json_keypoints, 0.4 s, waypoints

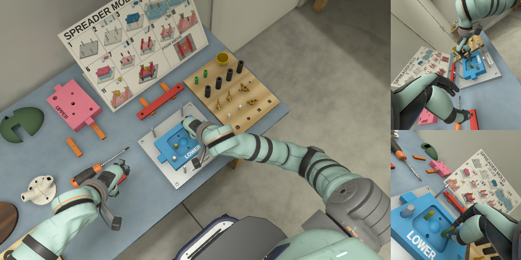R 451 -158 54, 8 -1 -100, 100 -1 8, 0, tips 13 31 104, 13 49 105, 5 37 53. L 437 86 145, 0 0 -100, -52 85 0, 42, tips 13 -12 105, 18 -67 106, 3 -67 105. Base. Camera 194 33 959, 27 -22 -94, -64 -77 0
{"right": {"points": [441.1, -156.5, 173.7, 440.7, -157.9, 53.3, 460.6, -158.1, 54.9], "thumb": [12.9, 31.0, 104.3], "index": [13.2, 49.4, 104.9], "middle": [5.4, 37.5, 53.1]}, "left": {"points": [436.9, 85.7, 264.8, 420.7, 112.4, 144.8, 453.4, 59.2, 144.8], "thumb": [12.6, -11.8, 104.6], "index": [17.7, -66.7, 105.7], "middle": [2.8, -66.9, 104.8]}, "base": [0.0, 0.0, 0.000]}

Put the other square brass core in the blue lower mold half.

{"right": {"points": [441.2, -157.2, 162.4, 440.8, -158.6, 42.0, 460.7, -158.7, 43.6], "thumb": [12.9, 38.3, 101.9], "index": [14.1, 42.6, 102.8], "middle": [5.3, 37.0, 53.4]}, "left": {"points": [436.8, 85.7, 264.8, 420.5, 112.6, 144.8, 453.4, 59.0, 144.8], "thumb": [12.7, -11.8, 104.6], "index": [17.7, -67.4, 104.9]}}
